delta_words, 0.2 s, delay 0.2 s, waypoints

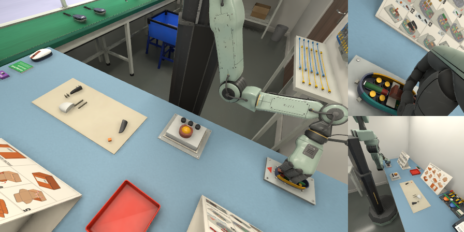R 516 580 234, 1 100 -1, -59 0 -81, 0, tips 22 48 127, 26 62 128, 8 53 80, -13 50 71. Base. Camera 621, 9 76 64, 99 -11 0

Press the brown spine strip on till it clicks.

R up 7 away 2 ccw 1t500504500i500497501m500501498r500501498 B500500500
